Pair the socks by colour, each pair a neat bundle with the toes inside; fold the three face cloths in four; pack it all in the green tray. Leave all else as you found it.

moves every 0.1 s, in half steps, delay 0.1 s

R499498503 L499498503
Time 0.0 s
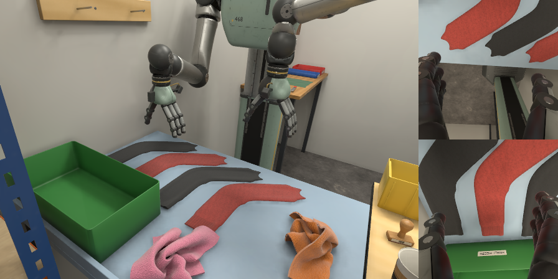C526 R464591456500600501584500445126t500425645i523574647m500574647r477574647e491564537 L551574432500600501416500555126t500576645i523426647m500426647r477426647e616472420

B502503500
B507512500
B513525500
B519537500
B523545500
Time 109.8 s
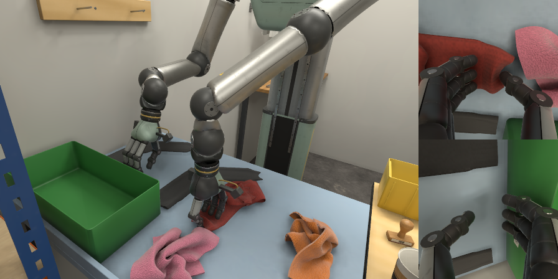C526 R454609418485596477447472420040t500471645i523528646m500528646r477528646e492546511 L504622380503600503442504418032t500526645i523476647m500476647r477476647e557507405

hold
hold
hold
L505496504
hold
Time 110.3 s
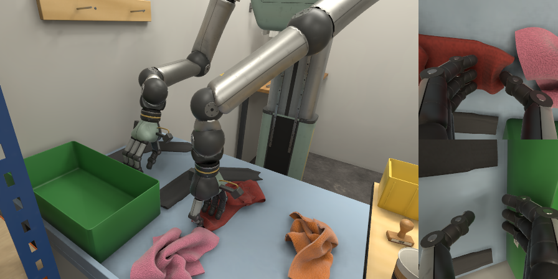C526 R454609418485596477447472420040t500471645i523528646m500528646r477528646e492546511 L505622380503600503442504418032t500526645i523476647m500476647r477476647e558507404

L506494503
hold
L505496501
hold
L505498504
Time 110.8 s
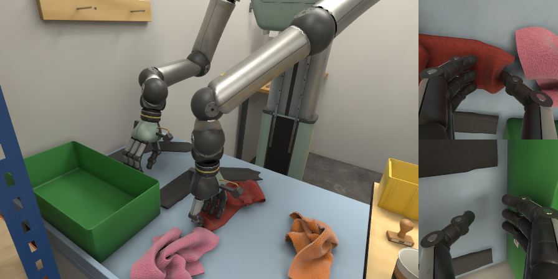C526 R454609418485596477447473420040t500471645i523528646m500528646r477528646e492546511 L505622380503600503442504418032t500526645i523476647m500476647r477476647e558507403

L506500503
L505502501
L505502501
L505502504
hold
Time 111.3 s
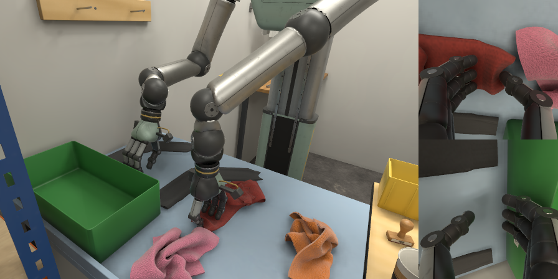C526 R454609418485596477447472420040t500471645i523528646m500528646r477528646e492546511 L505623380503600503442504418032t500525645i523476647m500476647r477476647e557507406

Lt500501500
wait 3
Lm500501499
Lt500501500
hold
hold
L508502505t500498501i500503500m500502501r500502500
Lt500495499i500503499m500501500r500503499
Lt500489497i500506498m500505499r500506498
Lt500484495i500509498m500508498r500509498
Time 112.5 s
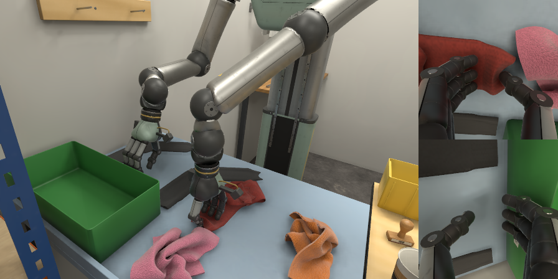C526 R454609418485596477447472420040t500471645i523528646m500528646r477528646e492546511 L504623380502600503442504418030t500525645i523477646m500477646r477477646e556508408

L510500506t500486495
Lt500490497i500507499m500506499r500507499
L508500502t500493498i500505499m500505499r500506499
L506502503t500495499i500505499m500505499
Lt500497500i500504500m500504500r500504500
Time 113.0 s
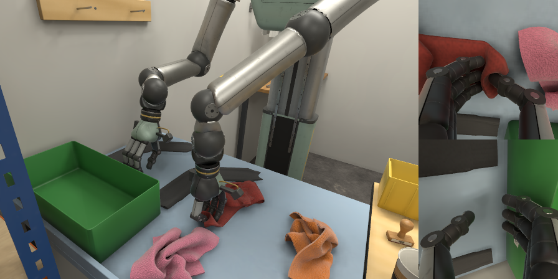C526 R454609418485596477447473420040t500471645i523528646m500528646r477528646e492546511 L505623380503600503442504418006t500509640i523486644m500485644r477486644e557508406

L506500503t500499501
Lt500497500i500503500m500504500r500503500
Li500503500m500504500r500503500
L506502503t500495498i500504499m500505499r500503499
Lt500495498m500506499r500503499
